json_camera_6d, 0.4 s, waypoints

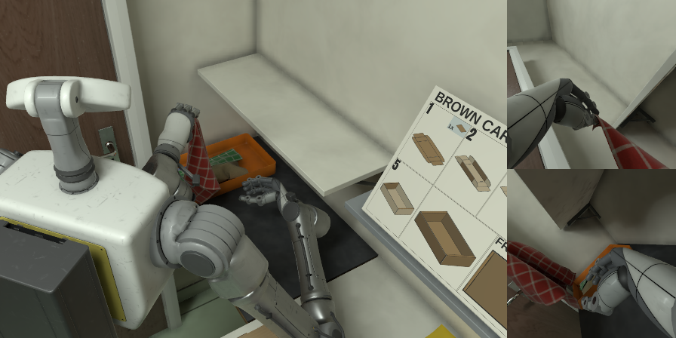R -22 65 1423, -96 4 29, 20 -63 75, 33, tips 15 26 134, 25 75 135, 7 76 135, -11 76 131. L -168 -134 1321, 8 -31 95, -25 91 32, 0, tips 18 -49 135, 26 -63 135, 6 -55 137, -11 -58 131. Base. Camera 1108, -1 -77 -64
{"right": {"position": [-0.022, 0.065, 1.423], "rotation": [-0.208, -0.779, -0.592, 0.201, -0.626, 0.753], "gripper": 0.033, "thumb": [0.015, 0.026, 0.134], "index": [0.025, 0.075, 0.135], "middle": [0.007, 0.076, 0.135], "ring": [-0.011, 0.076, 0.131]}, "left": {"position": [-0.168, -0.134, 1.321], "rotation": [0.965, 0.261, 0.004, -0.248, 0.913, 0.323], "gripper": 0.000, "thumb": [0.018, -0.049, 0.135], "index": [0.026, -0.063, 0.135], "middle": [0.006, -0.055, 0.137], "ring": [-0.011, -0.058, 0.131]}, "base": [0.000, 0.000, 0.000]}

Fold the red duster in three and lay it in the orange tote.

{"right": {"position": [-0.022, 0.062, 1.421], "rotation": [-0.192, -0.776, -0.601, 0.131, -0.627, 0.768], "gripper": 0.038, "thumb": [0.015, 0.023, 0.134], "index": [0.025, 0.078, 0.135], "middle": [0.007, 0.078, 0.135], "ring": [-0.011, 0.078, 0.132]}, "left": {"position": [-0.162, -0.125, 1.309], "rotation": [0.952, 0.303, -0.055, -0.264, 0.896, 0.358], "gripper": 0.000, "thumb": [0.019, -0.056, 0.132], "index": [0.025, -0.058, 0.133], "middle": [0.006, -0.049, 0.134], "ring": [-0.011, -0.059, 0.132]}, "base": [0.000, 0.000, 0.000]}
